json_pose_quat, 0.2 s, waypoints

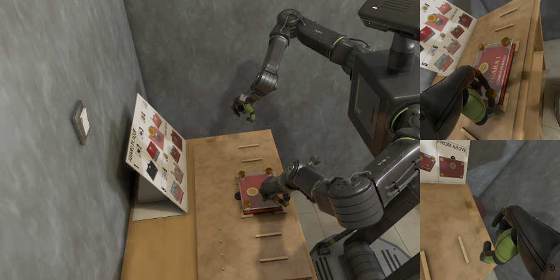R 442 -302 130, 0 0 -100, 64 -77 1, 21, tips 17 22 106, 17 72 108, 7 43 74, -10 41 65, -21 39 60. L 389 75 45, -1 0 -100, -65 76 1, 9, tips 18 -30 106, 18 -63 108, 7 -45 63, -10 -43 56, -21 -42 51. Base. Camera 550 970 992, 2 -80 -59, -99 6 -11
{"right": {"position": [0.442, -0.302, 0.130], "rotation": [0.003, 0.941, 0.339, 0.002], "gripper": 0.021, "thumb": [0.017, 0.022, 0.106], "index": [0.017, 0.072, 0.108], "middle": [0.007, 0.043, 0.074], "ring": [-0.010, 0.041, 0.065], "little": [-0.021, 0.039, 0.060]}, "left": {"position": [0.389, 0.075, 0.045], "rotation": [0.004, 0.345, -0.938, -0.003], "gripper": 0.009, "thumb": [0.018, -0.030, 0.106], "index": [0.018, -0.063, 0.108], "middle": [0.007, -0.045, 0.063], "ring": [-0.010, -0.043, 0.056], "little": [-0.021, -0.042, 0.051]}, "base": [0.000, 0.000, 0.000]}

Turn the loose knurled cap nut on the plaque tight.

{"right": {"thumb": [0.017, 0.023, 0.106], "index": [0.016, 0.072, 0.108], "middle": [0.007, 0.044, 0.073], "ring": [-0.010, 0.041, 0.066], "little": [-0.021, 0.039, 0.059]}, "left": {"position": [0.388, 0.074, 0.045], "rotation": [0.004, 0.472, -0.882, -0.001], "gripper": 0.016, "thumb": [0.018, -0.025, 0.106], "index": [0.017, -0.067, 0.108], "ring": [-0.010, -0.042, 0.056], "little": [-0.021, -0.041, 0.051]}}
